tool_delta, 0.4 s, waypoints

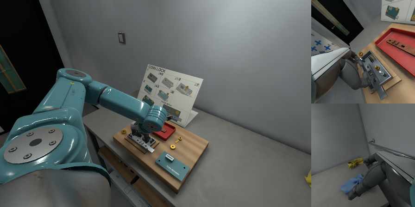R 443 343 -104, -16 53 84, 97 -6 22, 96, tips 15 -12 123, 21 106 124, 4 106 125. L -71 486 433, 0 100 3, 77 1 -64, 13, tips 17 -28 107, 18 -66 108, 7 -44 66. Base. Head 55 34. Camera 570, 0 55 83, 100 0 0

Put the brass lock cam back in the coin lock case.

R500500500 L500500483503497500500t500500500i500499500m499501508 E499500
